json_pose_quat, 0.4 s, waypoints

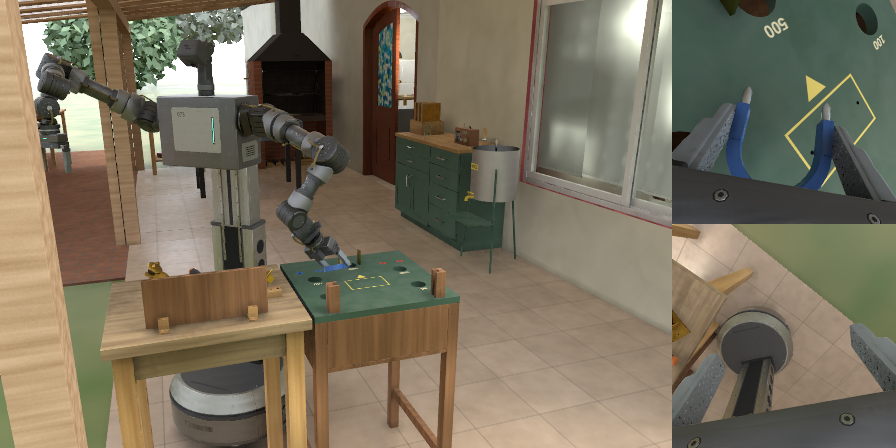R 500 -332 405, 0 0 -100, 0 -100 0, 110. L 177 589 58, -51 39 -77, 18 92 35, 82. Base. Camera 1910 1307 747, -89 -37 -28, -38 92 -1
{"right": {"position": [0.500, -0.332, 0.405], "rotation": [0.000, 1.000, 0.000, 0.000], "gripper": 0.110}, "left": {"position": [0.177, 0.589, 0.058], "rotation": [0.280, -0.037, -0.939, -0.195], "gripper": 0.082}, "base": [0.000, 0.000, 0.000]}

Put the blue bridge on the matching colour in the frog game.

{"left": {"position": [0.171, 0.562, 0.066], "rotation": [0.241, 0.269, -0.909, -0.208], "gripper": 0.072}}
